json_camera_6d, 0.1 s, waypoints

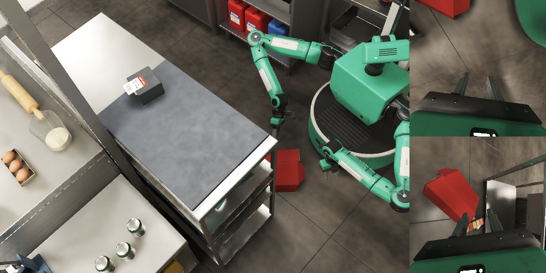R 395 3 2089, -3 93 38, -51 31 -80, 44. L 656 202 1948, 21 70 68, 96 -26 -2, 43. Base. Camera 2161, -14 -51 -85
{"right": {"position": [0.395, 0.003, 2.089], "rotation": [0.862, 0.215, -0.459, -0.506, 0.313, -0.804], "gripper": 0.044}, "left": {"position": [0.656, 0.202, 1.948], "rotation": [-0.163, -0.664, 0.730, 0.965, -0.263, -0.024], "gripper": 0.043}, "base": [0.000, 0.000, 0.000]}

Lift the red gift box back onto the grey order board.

{"right": {"position": [0.399, 0.008, 2.100], "rotation": [0.944, 0.085, -0.318, -0.324, 0.409, -0.853], "gripper": 0.047}, "left": {"position": [0.656, 0.202, 1.948], "rotation": [-0.155, -0.667, 0.729, 0.966, -0.258, -0.031], "gripper": 0.043}, "base": [0.000, 0.000, -0.001]}
